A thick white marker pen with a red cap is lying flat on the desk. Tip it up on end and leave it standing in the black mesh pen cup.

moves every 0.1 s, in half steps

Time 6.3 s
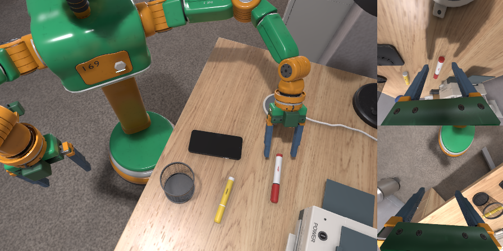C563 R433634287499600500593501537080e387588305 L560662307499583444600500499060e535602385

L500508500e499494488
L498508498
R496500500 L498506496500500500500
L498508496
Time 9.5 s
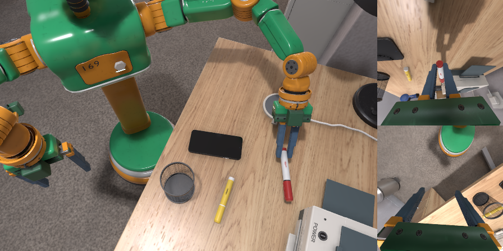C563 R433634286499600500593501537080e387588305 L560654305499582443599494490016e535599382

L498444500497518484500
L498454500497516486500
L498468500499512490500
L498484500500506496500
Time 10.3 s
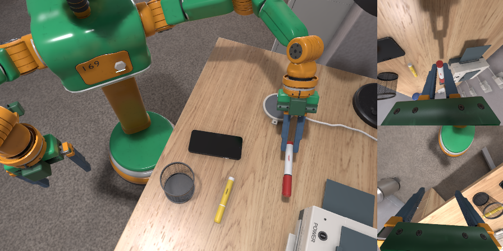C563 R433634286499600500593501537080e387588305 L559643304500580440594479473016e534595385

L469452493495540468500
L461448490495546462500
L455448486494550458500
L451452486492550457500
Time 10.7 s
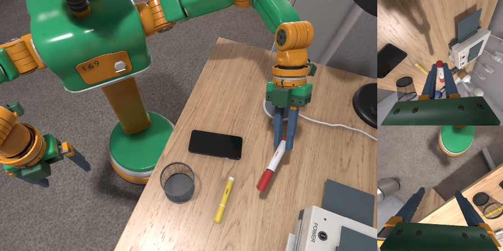C563 R433634286499600500593501537080e387588305 L551632302503577436569452445016e533592388

L447456487492550457500
L444458485494548458500
L442462485496548456500
L440466485496548454500
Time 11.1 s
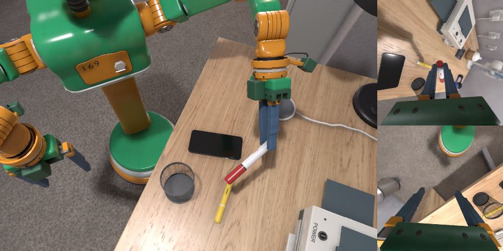C563 R433634286499600500593501537080e387588305 L539623299505573432525433430016e532590389

L438468484494546454500
L438472484494546456500
L436474484496546454500
L434476484496544452500
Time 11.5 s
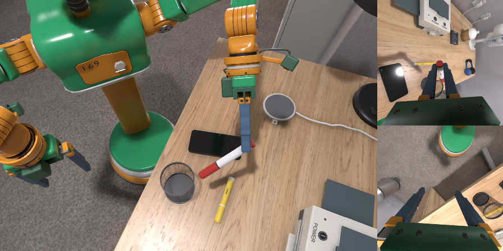C563 R433634286499600500593501537080e387588305 L526617295507568427476431432016e530586388

L434480484496544452500
L434482486498544452500
L434484484497542450500
L434488484497542450500
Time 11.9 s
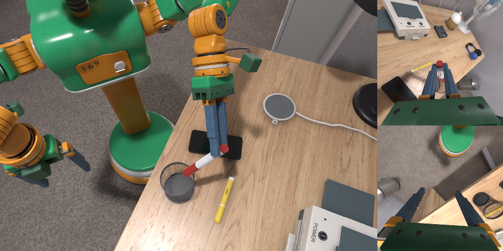C563 R433634286499600500593501537080e387588305 L513614291509564423432448448016e526580385

L432490484497542450500
L432492484497540450500
L432496484499540448500e477482466
L434498484499538450500e486496459
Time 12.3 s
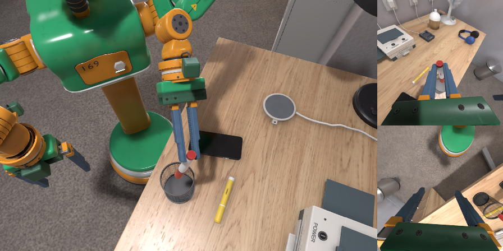C563 R432634286499600500593501537080e387588305 L499612288511559420405481473016e520574379

L447502487498532458500e492502461
L461502492497524468500e495504470
L478502498499512484500e496504482
L492500501500504496500
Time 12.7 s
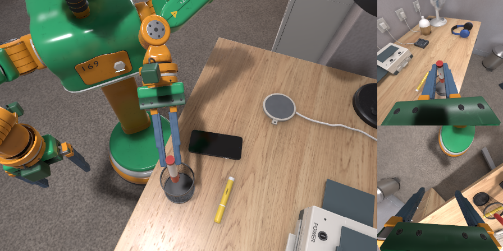C563 R432634286499600500593501537080e387588305 L492612286511556418401501487016e519574373

hold
hold
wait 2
L500500502
L502500502
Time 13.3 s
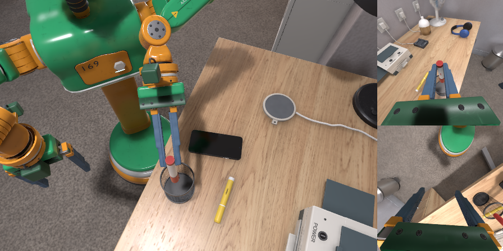C563 R432634286499600500593501537080e387588305 L492612286511556418401500487016e519574373

hold
hold
hold
L498526504e511518487
L498554504e518530478
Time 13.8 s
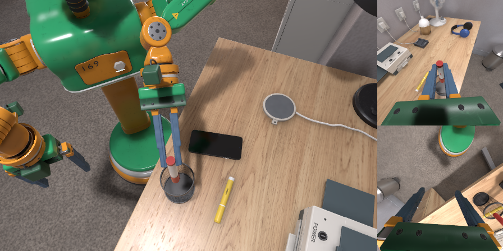C563 R432634286499600500593501537080e387588305 L492615286511556418401500487016e520576372

L500580504502500500500e518534472
L500596504
L496584504502502502500
L497562506
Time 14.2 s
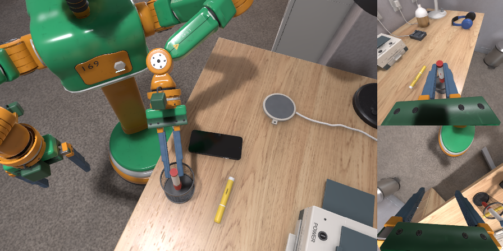C563 R432634286499600500593501537080e387588305 L492633285511556418401500487016e523583366

L499542506
L498524504
L498512502
hold
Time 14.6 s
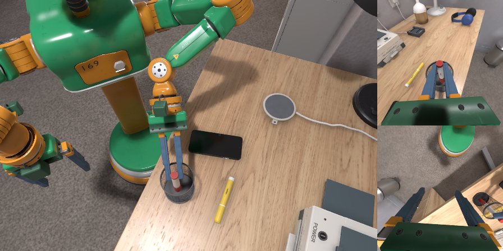C563 R432634287500600499593501537080e387588305 L492638286511555417401500487016e523586363

hold
hold
L500500500500500500500
hold
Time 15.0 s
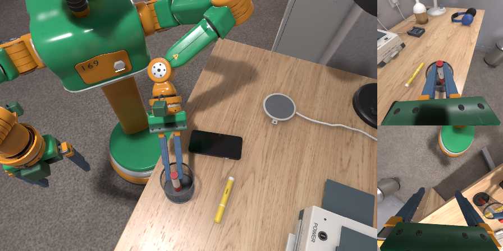C563 R432634286499600500593501537080e387588305 L492638286511556418401500487016e523586363

hold
hold
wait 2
L500500502502500500534
hold
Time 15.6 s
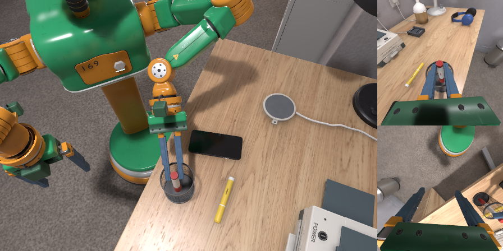C563 R432634286499600500593501537080e387588305 L492638286511556418401500487029e523586363

L500500502
hold
hold
L497490512
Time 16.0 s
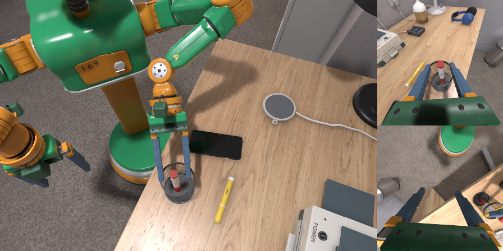C563 R432634286499600500593501537080e387588305 L492639286511556418401500487050e523586363

L496478526
L496462539
L494446547
L494434549
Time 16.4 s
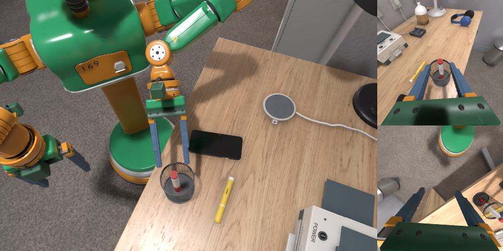C563 R432634286499600500593501537080e387588305 L491631294510556418401500488050e524581371

L494426543e501476554
L495432535
L496444524
L499462514
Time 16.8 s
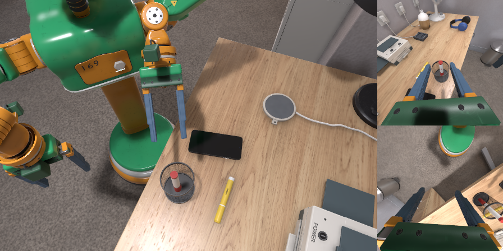C563 R432634286499600500593501537080e387588305 L490617302510557418401500488050e523576382

L499484506
hold
L500500502498500500500
L500498502
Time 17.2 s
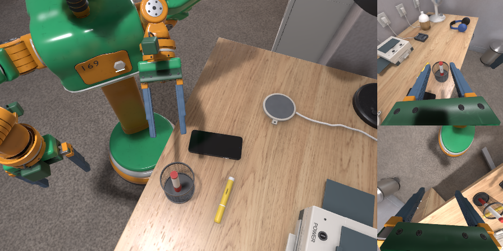C563 R432634286499600500593501537080e387588305 L490615302510556418401500488050e523576383

hold
L498500502
hold
hold
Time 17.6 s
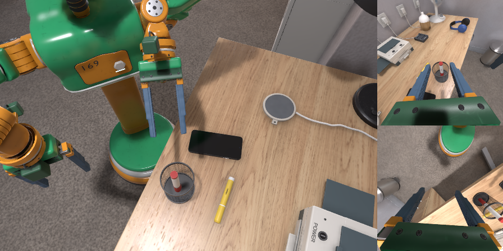C563 R432634286499600500593501537080e387588305 L490615302510556418401500488050e523576383

hold
hold
hold
hold
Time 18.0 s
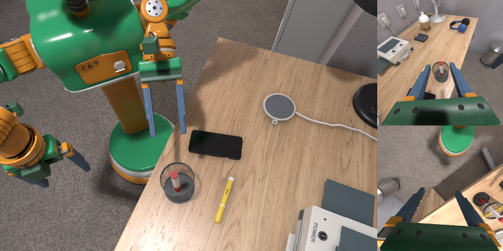C563 R432634286499600500593501537080e387588305 L490615302510556418401500488050e523576383

done
